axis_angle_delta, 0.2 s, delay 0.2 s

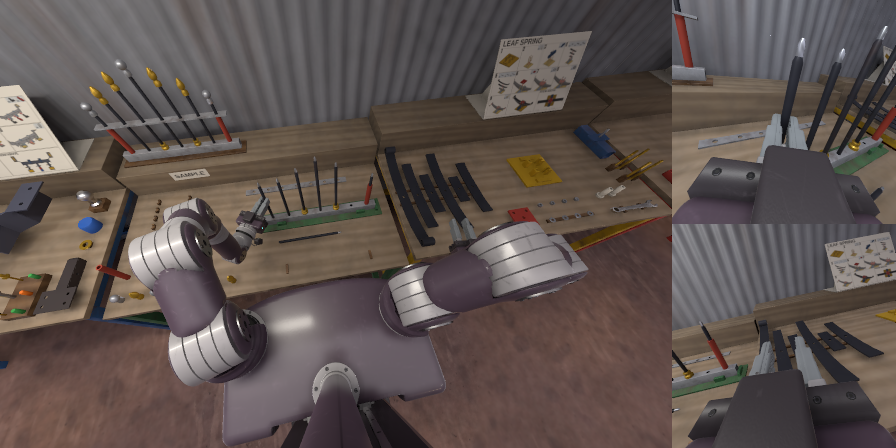R 293 -495 235, 99 -15 0, -15 -99 1, 32. L 550 160 183, 87 -49 0, -49 -87 -1, 11. Base. Camera 6 -14 907, 48 -9 -87, -19 -98 0

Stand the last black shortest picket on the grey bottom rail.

left position: 0.5 0.2 -0.6; gripper: 0.0
base: 0.0 0.0 0.0
